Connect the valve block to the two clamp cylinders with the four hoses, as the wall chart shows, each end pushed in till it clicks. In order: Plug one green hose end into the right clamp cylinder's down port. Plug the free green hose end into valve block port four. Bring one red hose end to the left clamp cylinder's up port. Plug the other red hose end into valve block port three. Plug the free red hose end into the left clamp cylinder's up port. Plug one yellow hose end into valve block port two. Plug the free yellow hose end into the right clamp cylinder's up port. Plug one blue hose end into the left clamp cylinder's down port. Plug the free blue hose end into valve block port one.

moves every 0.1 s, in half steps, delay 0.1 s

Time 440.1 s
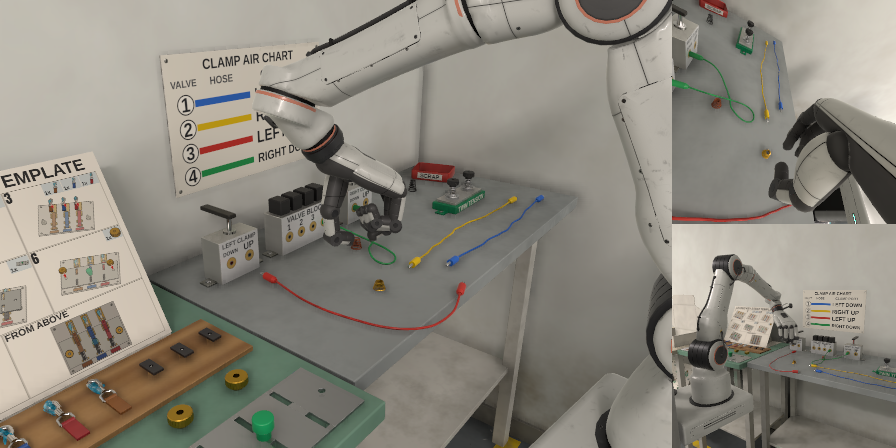C522 R511594463499600501593501537012t524543654i525591657m509562605r486557594l470555585e567495394

R591500481499550498500
R595500482499552498500
R591508481497550499500
R583526482497548497500
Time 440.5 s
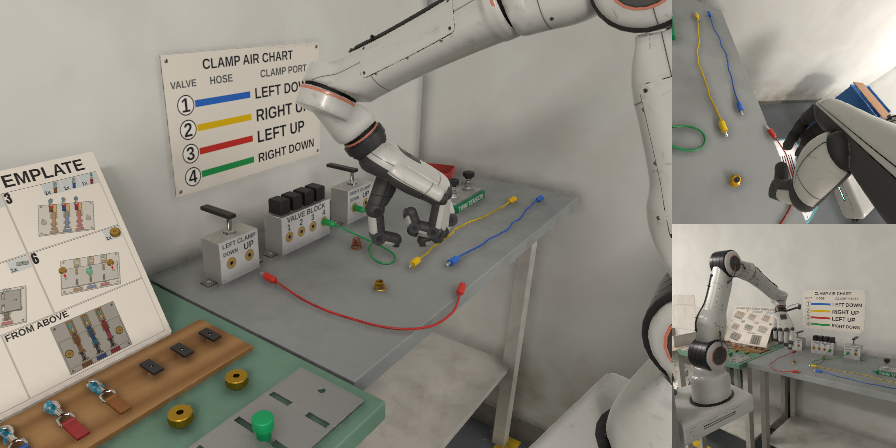C522 R531594460499600501600501500012t524543654i525591657m509562605r486557594l470555585e574492394

R571544486499542496500
R554556490499530498500
R535552492497520499500
R523540494497514499500
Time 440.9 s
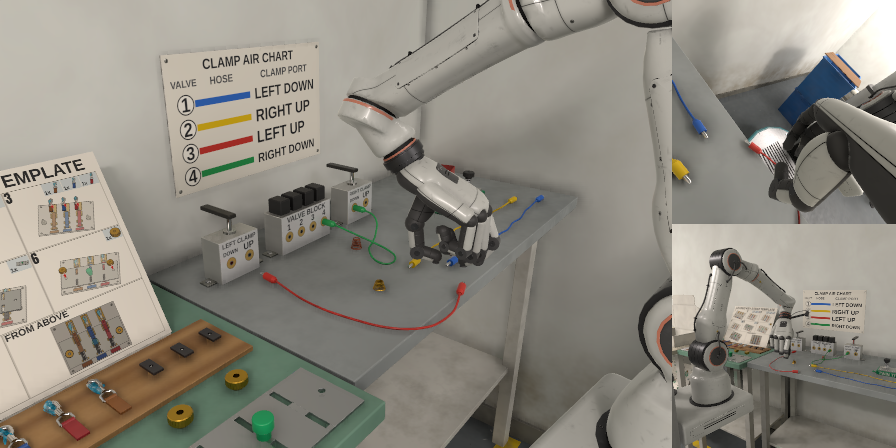C522 R546603457499600501596501471012t524543654i525591657m509562605r486557594l470555585e578492395

R512524498499508498500
hold
hold
hold
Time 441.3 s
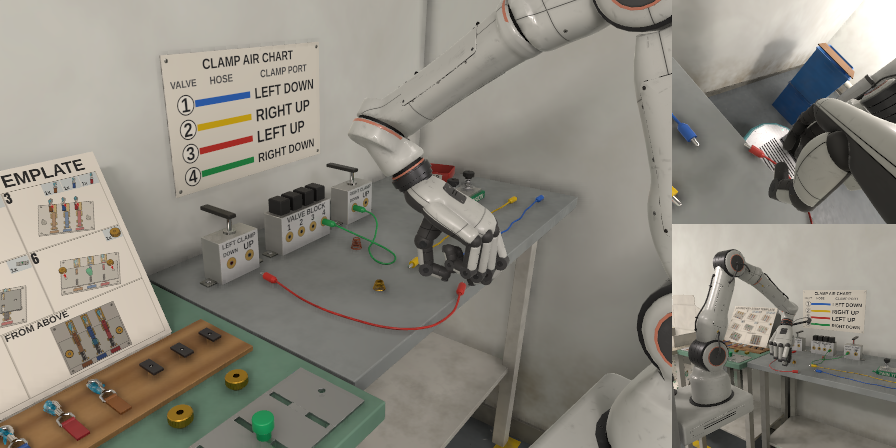C522 R549609456500600500593500464012t524543654i525591657m509562605r486557594l470555585e577493398

R508510512
R513524525
R514534529
R511536526
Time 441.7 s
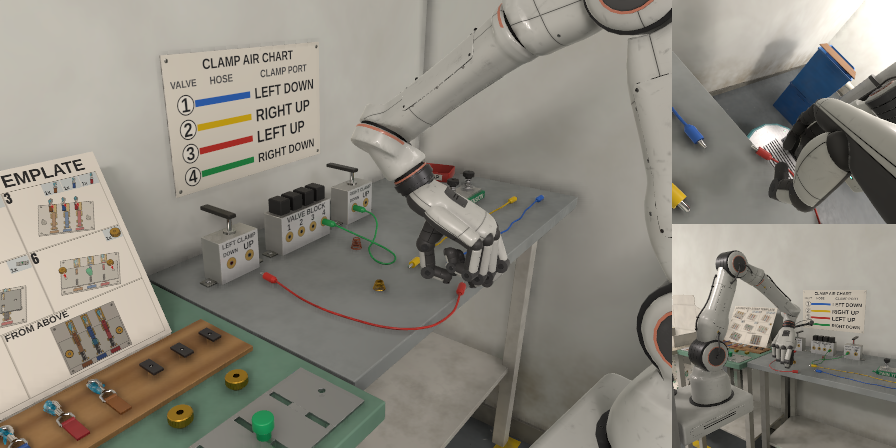C522 R551612459500600500593500464012t524543654i525591657m509562605r486557594l470555585e576494400

R508534518
R506528511
R503514503
hold
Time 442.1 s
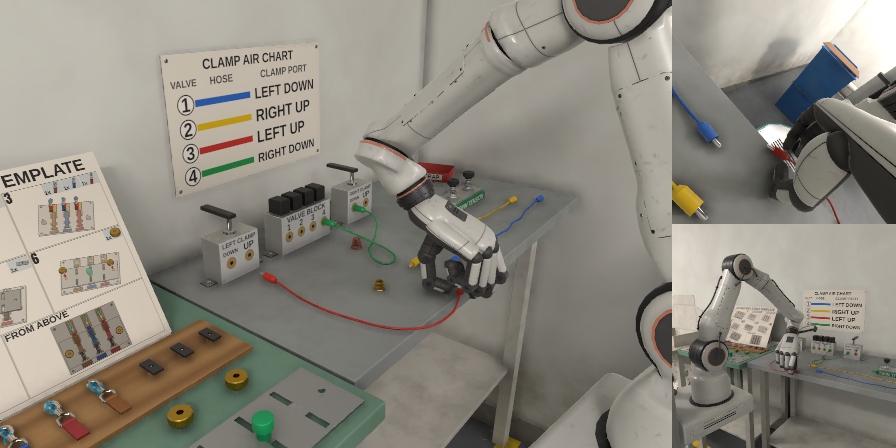C522 R552619463500600500593500464011t524544654i525591657m509562605r486557594l470555585e573496405

hold
Rt501502501i500497500
Rt500504501i500495500
Ri500495500
R501500497i500495500
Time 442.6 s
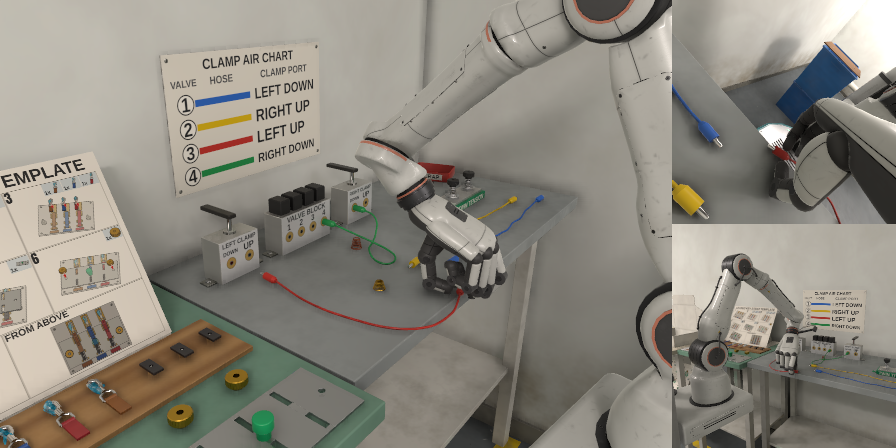C522 R552619463500600500593500464008t524545654i525588657m509562605r486557594l470555585e573496405

Rt501502500i501494499
Rt501503500i501494499
Rt500503500i500495500
Rt500503500i499500500
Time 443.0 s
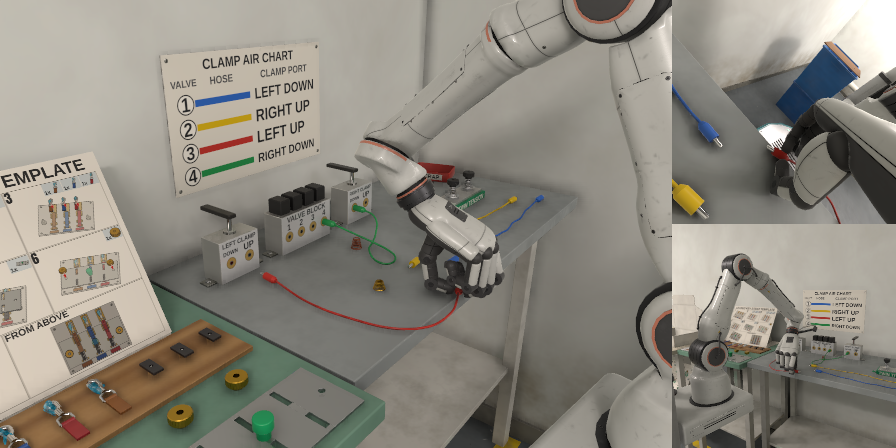C522 R552619463500600500593500464002t524548654i526581656m509562605r486557594l470555585e573496405

Rt501509496i502491495m500500498r500500498l500500498
Rt502519490i504480487m500499495r500500496l500500496
Rt504527485i506473482r500500496l501500496
Rm500500495r500500496l501501496
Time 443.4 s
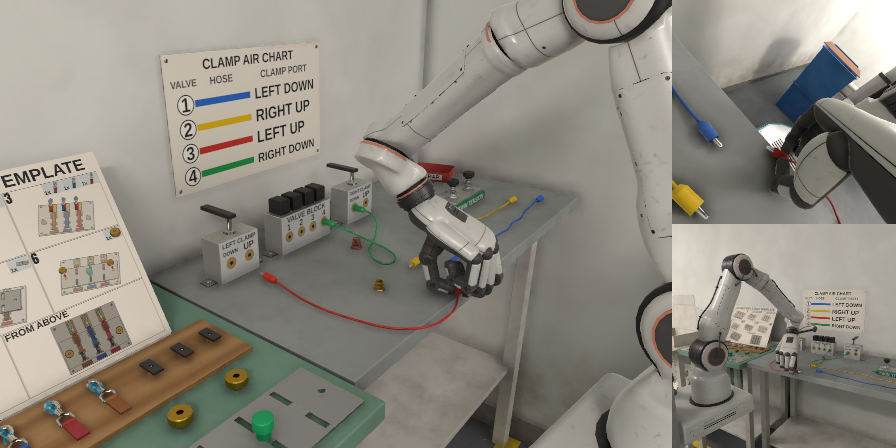C522 R552620463500600500593500464000t524551653i527579655m509562603r486557592l470555583e573496405

Rt505528485i504474484m500500495r500500496l501501496
Rr500501496
Rm500500496r500501496l500501497
R502496499m500500496r500501496l500501497
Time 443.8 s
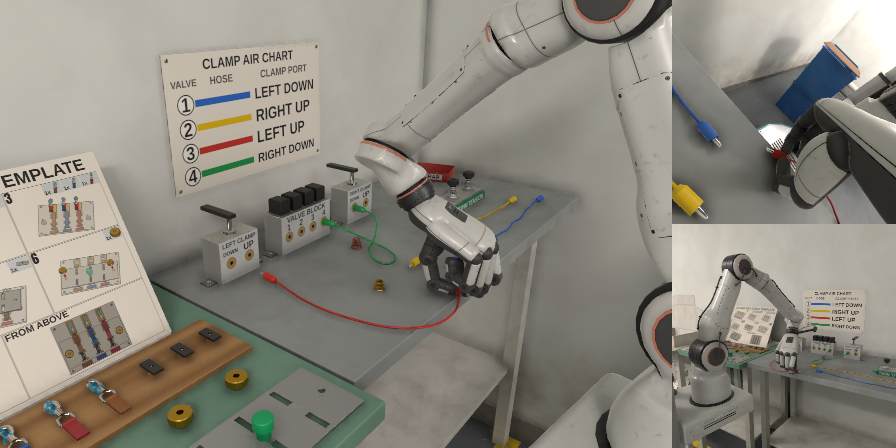C522 R552619463500600500593500464000t523551654i527578655m509561597r486557586l470556578e573496405

R502482499
R500462500500496500500t506528484m500501496r499501497l500501497
R497436499500490500500
R497416499499484498500m500502498r499502498l500501498
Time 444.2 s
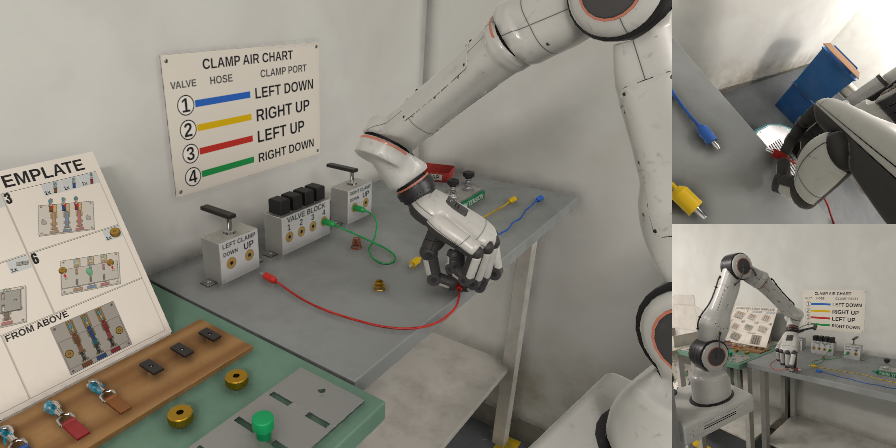C522 R552616463500600500594500465000t523551654i527577656m509562592r486558582l470558574e574495403

R497402497501478496500
R495396498500476494500
R495394498500474494500m500501499r500502499l500501499
R496396499497474492500
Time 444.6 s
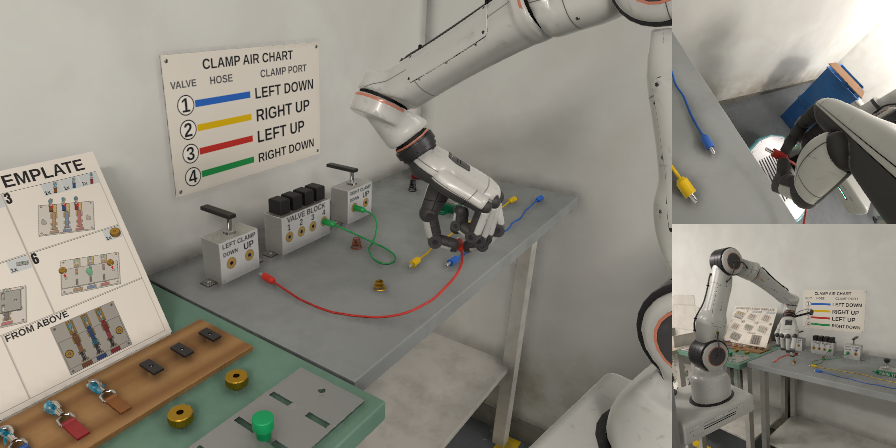C522 R551595463502600500598498480000t524551654i527577656m509564590r486560580l469559573e580491394

R495396498499476492500
R495396498500476494500
R495396498500476494500
R495394498500474494500
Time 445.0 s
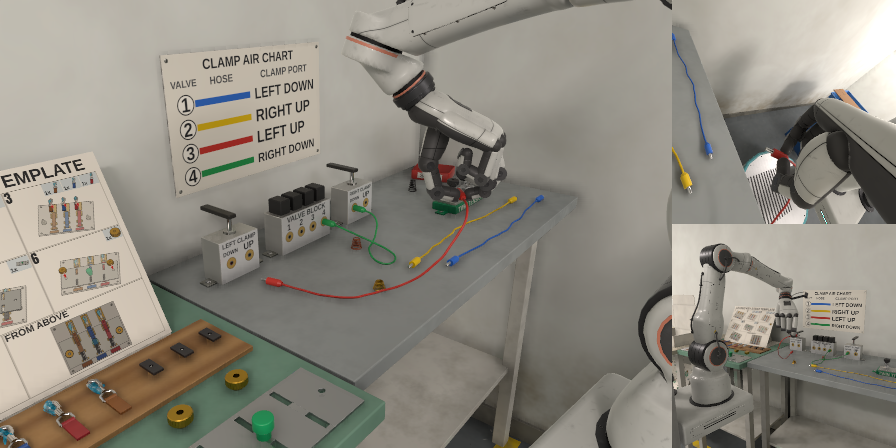C522 R550573462506600500600494499000t524551654i527577656m509564589r486561580l469560572e586489387

R492396496500474494500
R487398494502472493500
R467412484502468493500
R445436475502466493500
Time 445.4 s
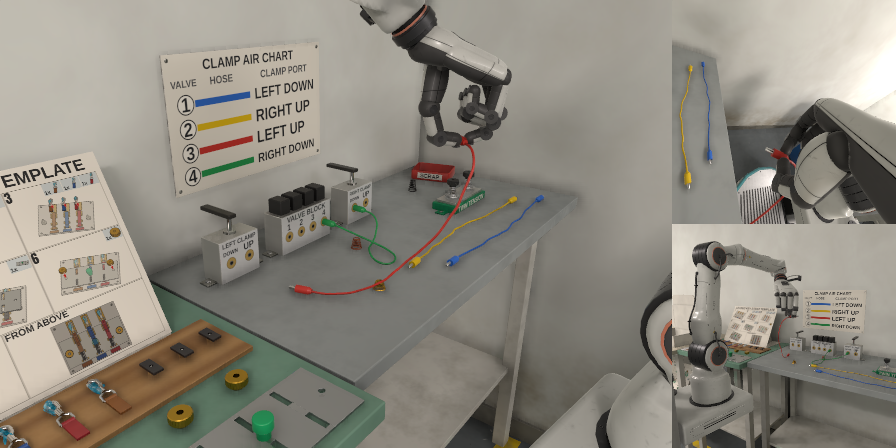C522 R548550462510600502598490519000t524551654i527577656m509564589r486561580l469560572e589488382

R428482474502466493500
R421526481502470495500
R429554501502474495500
R442564522503474497500
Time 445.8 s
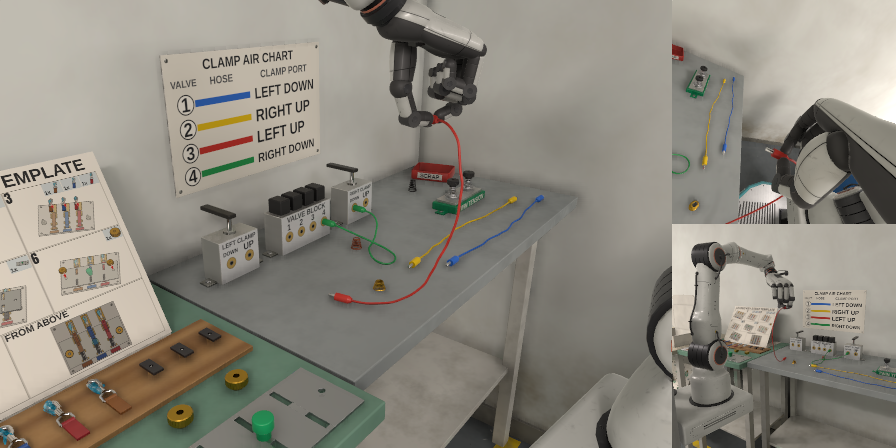C522 R534544457513599507590485542000t524551654i527577656m509564589r486561580l469560572e587488382

R456564538504476499500
R467560545502478499500
R475558549502478499500
R479556550504480501500
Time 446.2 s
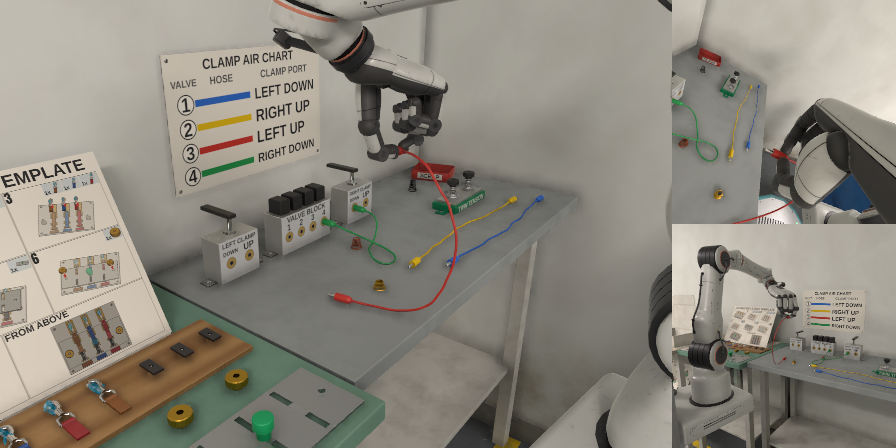C522 R523558464516598510580481556000t524551654i527577656m509564589r486561580l469560572e580490385

R479556550504482501500
R480556551504482501500
R480556551504480501500t506529483
R482556551504480499500
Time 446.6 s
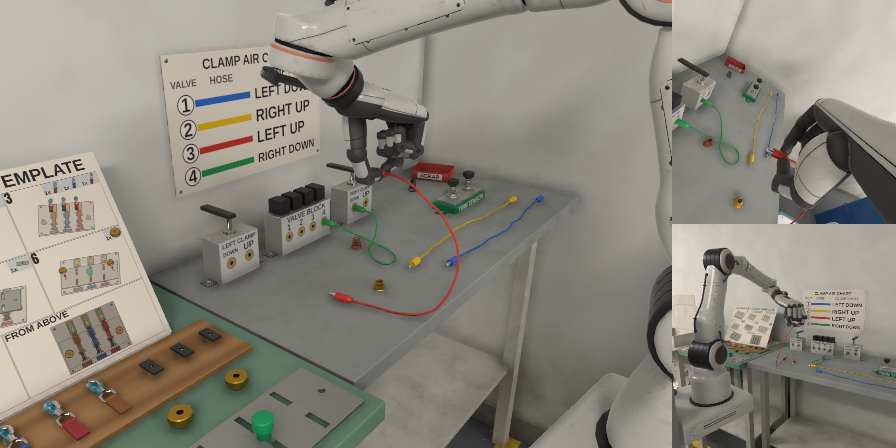C522 R518570475515598514572479567000t524551654i527577656m509564589r486561580l469560572e575491389

R480554551504480499500
R480556551504480501500
R482556551504482501500
R482556551504482501500
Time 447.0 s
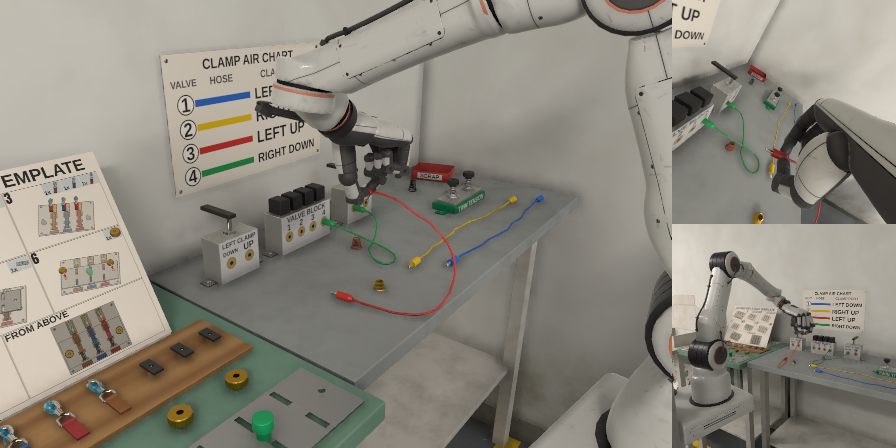C522 R513582486515597518561477576000t524551654i527578656m509564589r486561580l469560572e570494393

R480556551504480501500
R481556549504480501500
R481554549504482501500
R482550546504482501500
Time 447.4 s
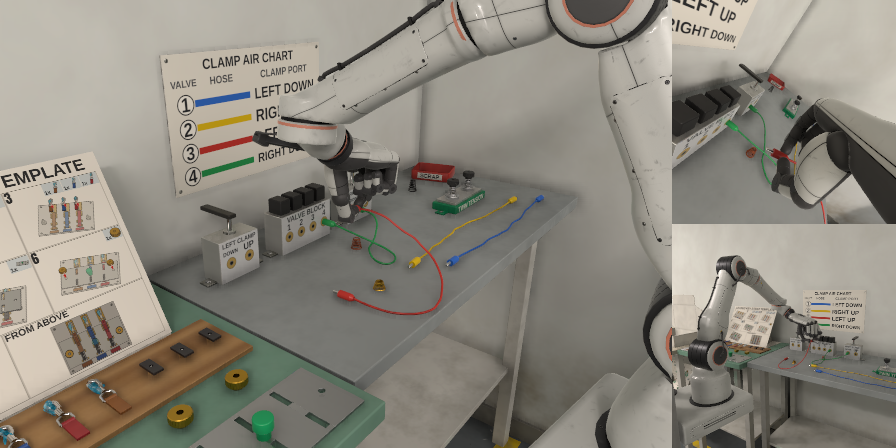C522 R509595498513597521550475583000t524551654i527578656m509564589r486561580l469560572e565497399

R487540536504486501500
R492528526504490501500
R496514512
hold
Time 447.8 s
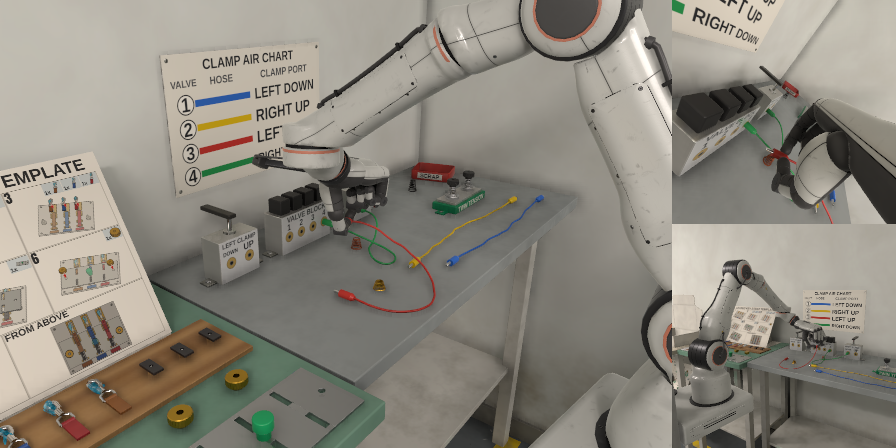C522 R506603506512596525541473587000t524551654i527578656m509564589r486561580l469560572e561500403

hold
hold
R496506506501508502500
R491512511501518502500
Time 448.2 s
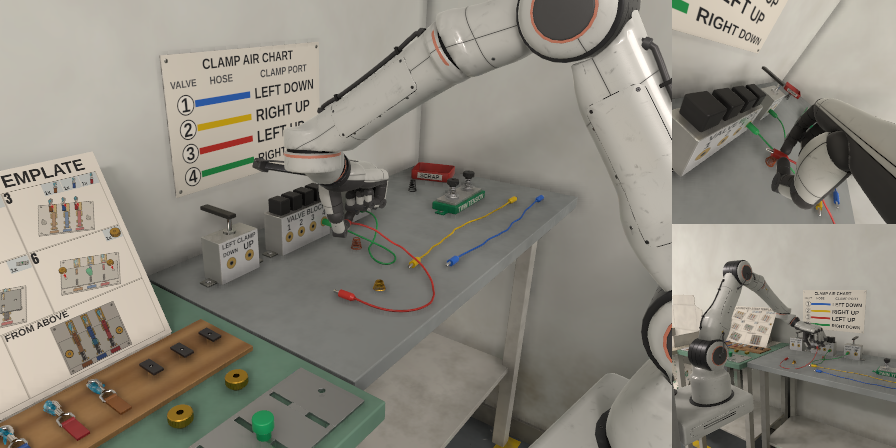C522 R505604506511596525541472587000t524551654i527578656m509564589r486561580l469560572e561500404

R485520518501526502500
R482522521501532502500
R477524525501534502500
R473522526501530502500
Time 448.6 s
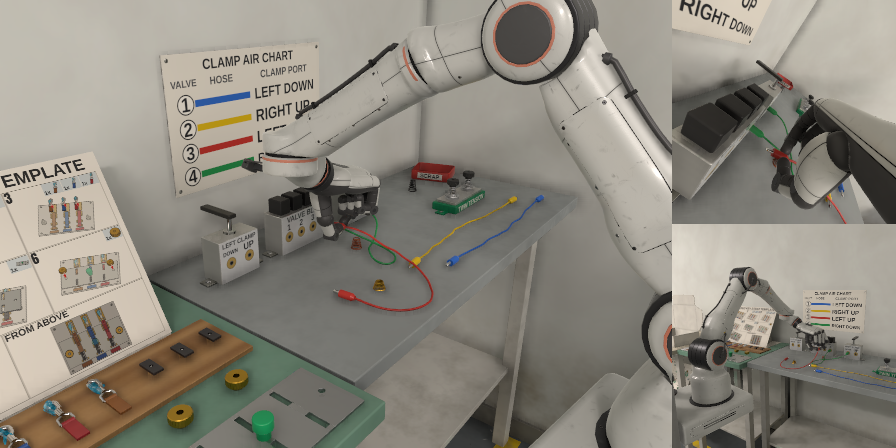C522 R502608510514596523557473578000t524551654i527578656m509564589r486561580l469560572e552508410

R476516523500518500500t507529483i505475484
R481508517500508500500
R491502510
hold
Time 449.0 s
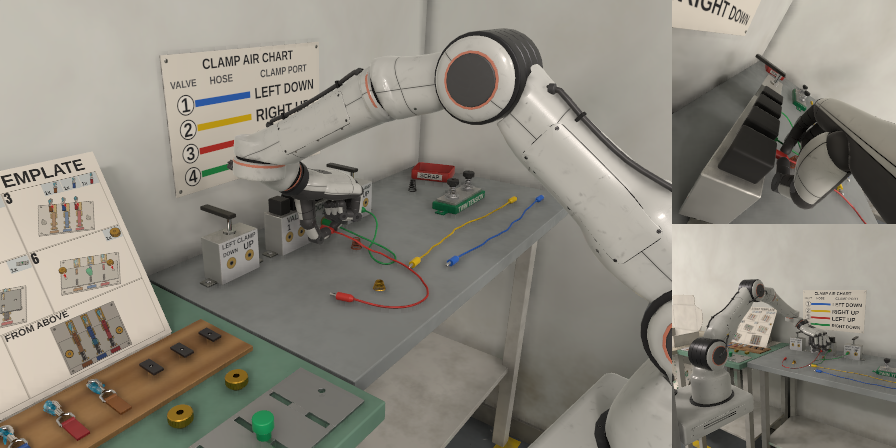C522 R496612515517596521568473568000t525551654i527578656m509564589r486561580l469560572e542520417

hold
hold
R500498500
hold
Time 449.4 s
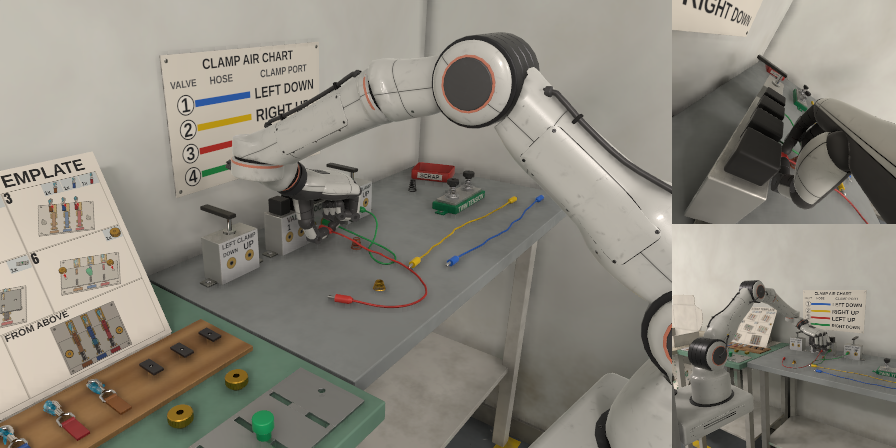C522 R496612515517596521568473568000t525551654i527578656m509564589r486561580l469560572e542520417

R497496499
R496496501
R493498505
R492498507
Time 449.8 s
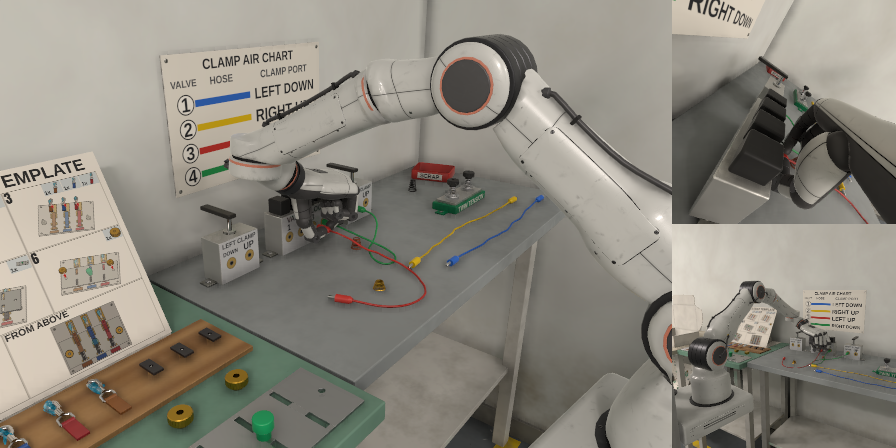C522 R495612516517596521568473568000t525551654i527578656m509564589r486561580l469560572e542520417

R490498508
R486496509500500500500
R481496513
R477496514
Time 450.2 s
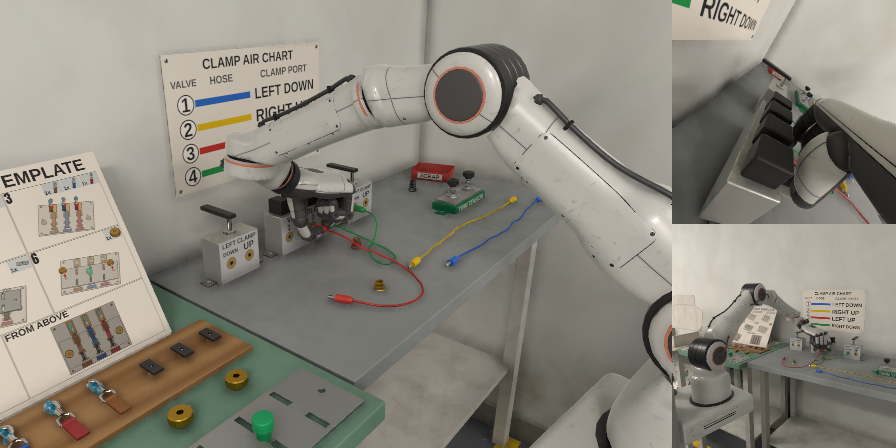C522 R493612517518596521568473568000t524552654i526578656m509564589r486561580l469560572e540523419

R474496517t505527484i506474482
R476496515
hold
R482498510
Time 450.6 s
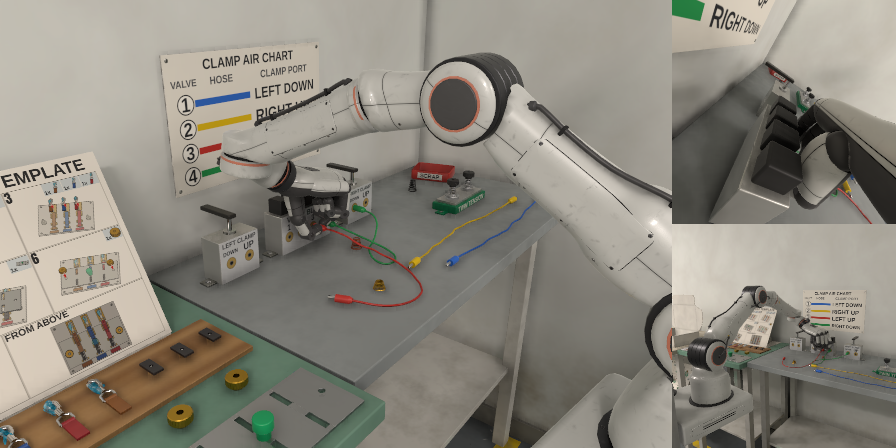C522 R491612519516596521569473567000t517553653i526578657m509564589r486561580l469560572e539526420

hold
R484498508
hold
R482500508
R480502509
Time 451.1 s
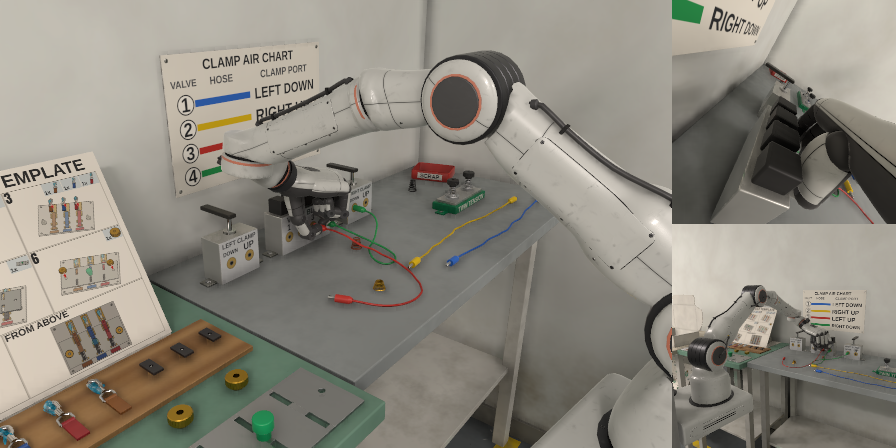C522 R491612519515596522569474568000t516554653i526578657m509564589r486561580l469560572e539525420

R480504509
hold
hold
R496500499t509520490i505479487
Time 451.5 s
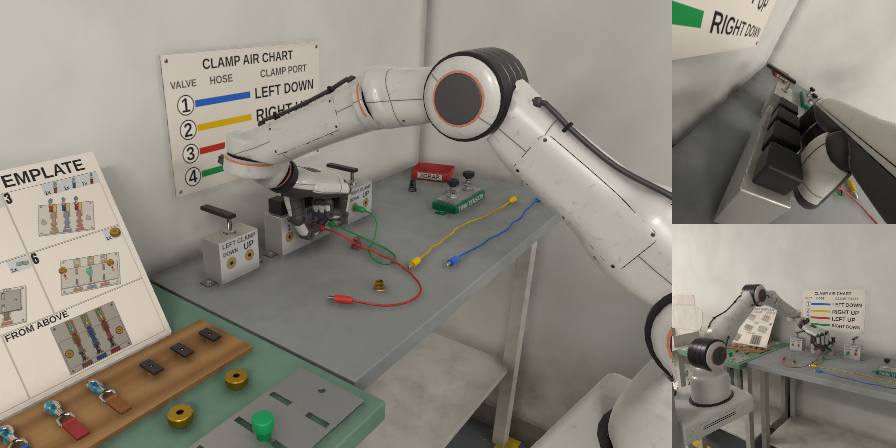C522 R490612520513596523568475568000t517554653i526579657m509564589r486561580l469560572e540524419

R504498494t503507497i501492496
R504498494t499500500i500500501
Rt499499500i500501500
Rt500499499i500501499
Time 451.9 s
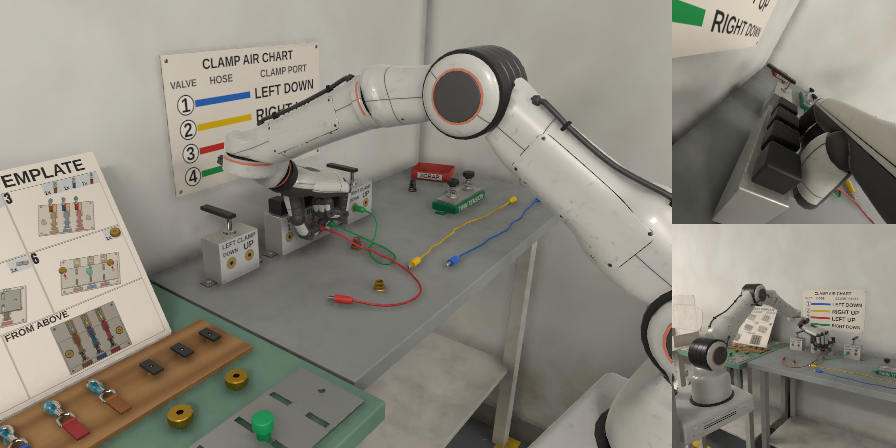C522 R490612519514596522568474569000t517552654i526580657m509564589r486561580l469560572e540524419

Rt500498499i500501499
Rt501494500i499506499m500499502r500499502l500499502
R503500497t505493501i499506499m500499508r500500505
Rt508494502m500499508r500499506l501497507
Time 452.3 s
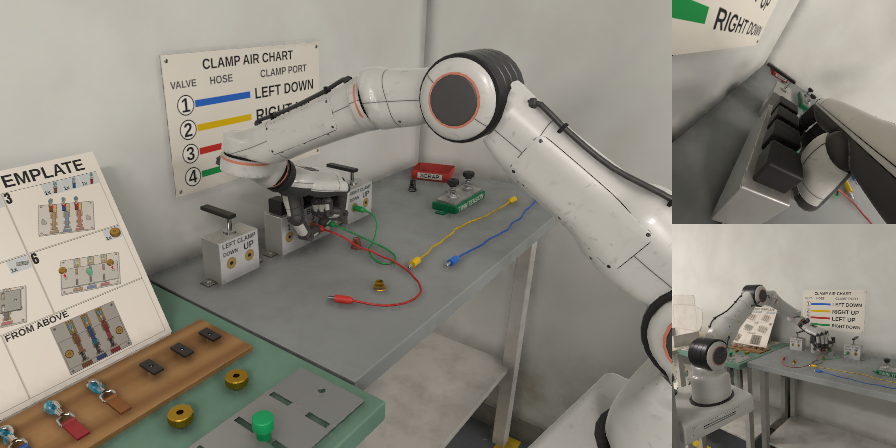C522 R490612519516596521568474568002t517550653i525583657m509564589r486561580l468559572e539525419

R502488495t508496501i500501500m500500509r500499504l502496506
R504470488t507496501i500501500m500500503r500496506l501498507
R515454471496500499500t505494500i500503500m499500503r500498506l501499505
R534452452491498505500t500498500m499500503r500498505l500501504
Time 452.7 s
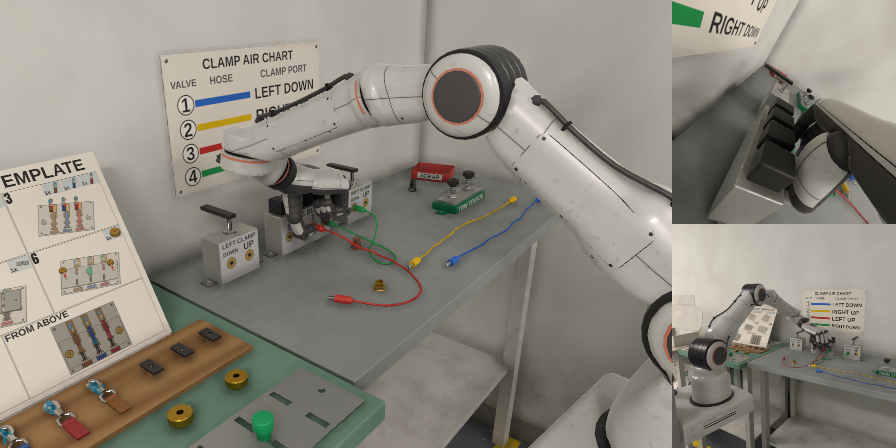C522 R491609518516596521568473568011t526543654i525588656m509563600r486559587l470555580e540523418

R549450439490494508500t497502500r500500503l501500503
R556454430488492508500m500500503r500500502
R551462421486488509500
R546470412486484509500m500499502r500500501
